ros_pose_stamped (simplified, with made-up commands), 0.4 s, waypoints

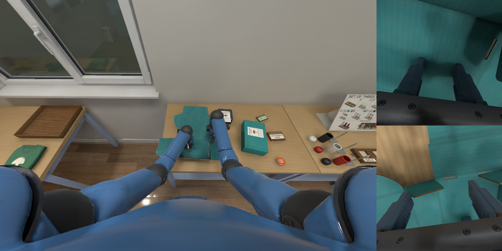R 567 -168 93, -1 0 -100, -100 3 1, 94. L 516 10 15, 0 0 -100, 2 100 0, 50. Base. Head 0 55. Camera 98 0 890, 57 0 -82, 0 -100 0
right_pose: {position: {x: 0.5667, y: -0.1677, z: 0.0931}, orientation: {x: 0.695, y: -0.719, z: -0.003, w: 0.004}}
right_gripper: {position: 0.0940}
left_pose: {position: {x: 0.5155, y: 0.0100, z: 0.0148}, orientation: {x: 0.008, y: 1.000, z: 0.000, w: 0.002}}
left_gripper: {position: 0.0498}
base: {forward: 0.0000, left: 0.0000, turn_left: 0.000}
head: {pan: 0.001, tilt: 0.961}

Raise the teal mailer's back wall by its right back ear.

right_pose: {position: {x: 0.5263, y: -0.1657, z: 0.0934}, orientation: {x: 0.692, y: -0.717, z: -0.060, w: 0.058}}
right_gripper: {position: 0.0937}
left_pose: {position: {x: 0.5129, y: 0.0119, z: 0.0027}, orientation: {x: 0.006, y: 1.000, z: 0.000, w: -0.002}}
left_gripper: {position: 0.0499}
base: {forward: -0.0001, left: 0.0001, turn_left: 0.000}
